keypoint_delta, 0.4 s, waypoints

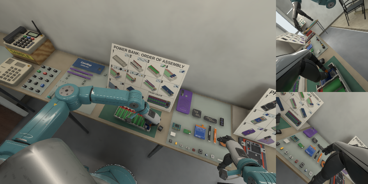R 381 613 76, 0 100 0, 33 0 94, 96, tips 15 -12 123, 21 106 124, 4 106 125. L 107 733 237, 1 100 -1, -95 1 32, 0, tips 15 -36 125, 16 -57 126, 6 -44 68. Base. Camera 1620, 4 86 52, 100 -5 0

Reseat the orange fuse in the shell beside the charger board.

R500501501500499499500500499t500500500 L500500499500500500500500500t500495498i501505499m500500500 B500501500
